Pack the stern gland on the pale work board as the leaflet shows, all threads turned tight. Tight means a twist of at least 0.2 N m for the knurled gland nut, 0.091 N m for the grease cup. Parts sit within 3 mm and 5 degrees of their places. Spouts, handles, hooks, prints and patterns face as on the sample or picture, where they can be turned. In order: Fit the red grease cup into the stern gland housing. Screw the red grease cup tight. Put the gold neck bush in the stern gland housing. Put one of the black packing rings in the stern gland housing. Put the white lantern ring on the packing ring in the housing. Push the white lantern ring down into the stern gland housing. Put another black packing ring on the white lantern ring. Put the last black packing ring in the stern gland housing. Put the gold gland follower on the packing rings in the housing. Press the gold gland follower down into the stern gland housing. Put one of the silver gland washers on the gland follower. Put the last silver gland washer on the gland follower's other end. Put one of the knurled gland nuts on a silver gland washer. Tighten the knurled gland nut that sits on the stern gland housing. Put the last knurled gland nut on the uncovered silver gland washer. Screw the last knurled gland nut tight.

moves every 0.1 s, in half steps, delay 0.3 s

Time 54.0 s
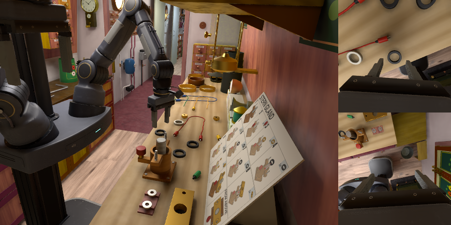C523 R442527358500600500464500407110e369478385 L497605464500600500431500428060e468491513

L498512501
hold
hold
L499498502500500500485
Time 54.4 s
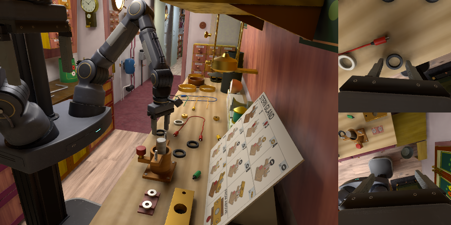C523 R442527358500600500464500407110e369478385 L497610464500600500431500427060e471494510

hold
hold
hold
hold
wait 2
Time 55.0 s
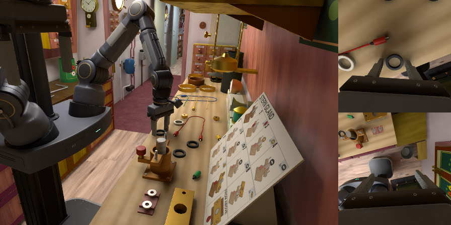C523 R442527358500600500464500407110e369478385 L497610464500600500431500427052e471494510

hold
hold
hold
hold
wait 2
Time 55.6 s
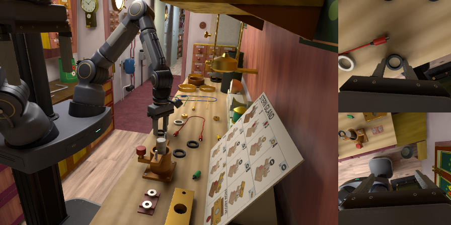C523 R442527358500600500464500407110e369478385 L497610464500600500431500427045e471494510

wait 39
L498474499
L498446492
L500420471
L502412449
L503424424e494494481
L502440408
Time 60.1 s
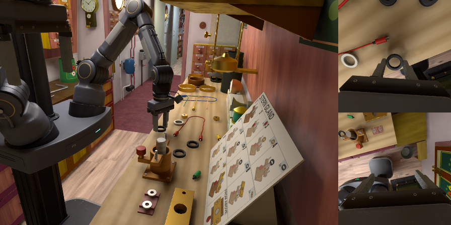C523 R442527358500600500464500407110e369478385 L497598460500600500431500428045e466490512

L503454399
L504456393
L502458393
L501458391
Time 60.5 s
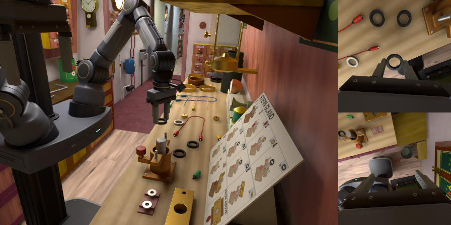C523 R442527358500600500464500407110e369478385 L498587444500600500431500427045e467490505

L502458393
L505460396
L505464396
L503474399
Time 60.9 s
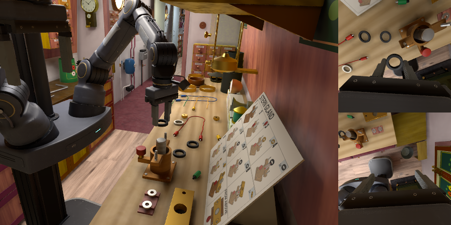C523 R442527358500600500464500407110e369478385 L499578419500600500431500427045e470495489

L501502427
L501530462
L501528489
L500510500
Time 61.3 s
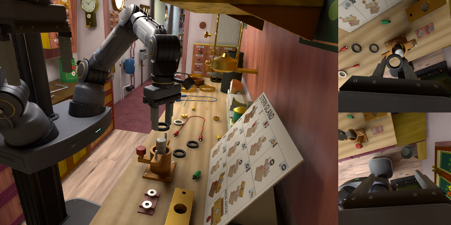C523 R442527357500600500464500407110e369478385 L499575401500600500431500428045e470502473

hold
hold
hold
hold
L499498504
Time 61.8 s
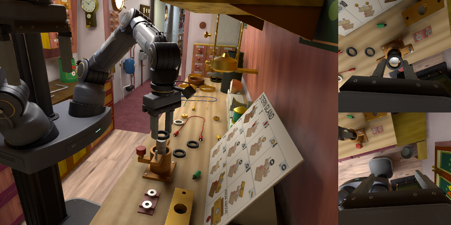C523 R442527357500600500464500407110e369478385 L499578400500600500431500427045e471504471

hold
L499498504
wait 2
L499506502
L497516503
L497526505
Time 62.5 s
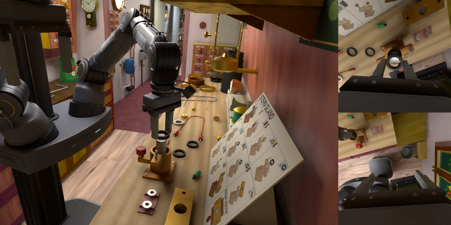C523 R442527357500600500464500407110e369478385 L500578400500600500431500427045e471503471

L499528504
L501528502
L499530502e512514499
L499530502
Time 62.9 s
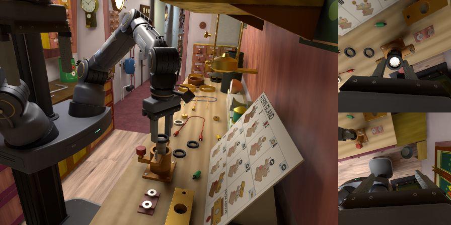C523 R442527357500600500464500407110e369478385 L499584400500600500431500427045e472504471

L499526502
L499516502
hold
hold
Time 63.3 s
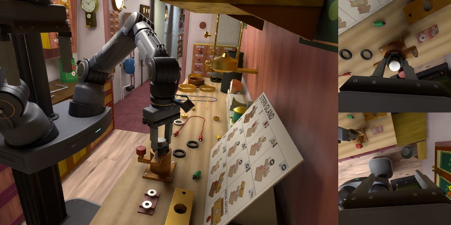C523 R442527357500600500464500407110e369478385 L499589400500600500431500428045e473507470

hold
L499498502500500500515
hold
L499498502
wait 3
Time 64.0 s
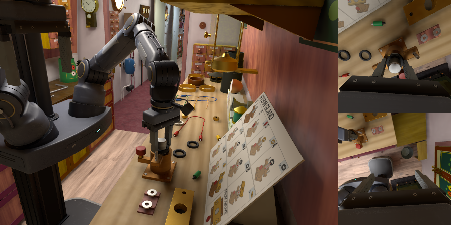C523 R442527357500600500464500407110e369478385 L499590400500600500431500427046e474507470

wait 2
L499472502
L500446506
L503430524499498498500
L508438550500496500500
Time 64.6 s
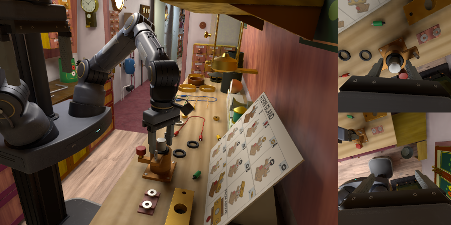C523 R442527357500600500464500407110e369478385 L499588400500600500431500427060e473507470

L516468581500490500500
L520502604500486500500
L521520615500484500500
L522524617500484500500
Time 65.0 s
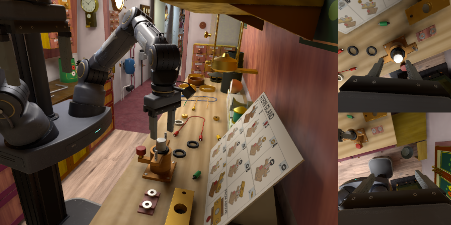C523 R442527357500600500464500407110e369478385 L501577406500600500433500426060e471499479

L521522615500484500500
L521522615500484500500e495486574
L521522613500484500500
L520522611500484500500
